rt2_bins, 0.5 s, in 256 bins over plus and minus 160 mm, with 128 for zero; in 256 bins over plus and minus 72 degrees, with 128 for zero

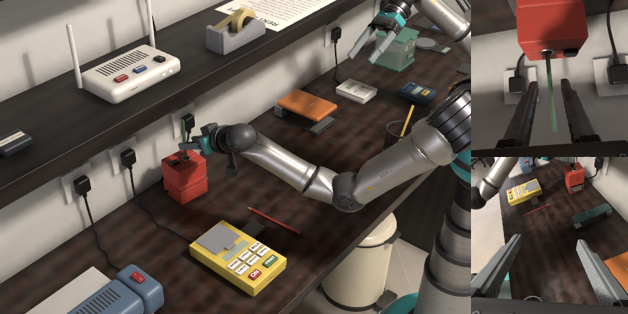R 417 -124 311, 13 79 -59, 89 -36 -28, 80. L 637 325 169, 87 -8 -49, 10 100 1, 32. Camera -329 1203 1090, 54 -59 -60, -75 -66 -2

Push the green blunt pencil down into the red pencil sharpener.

0 128 128 128 128 128 128 0 72 133 144 128 129 127 111
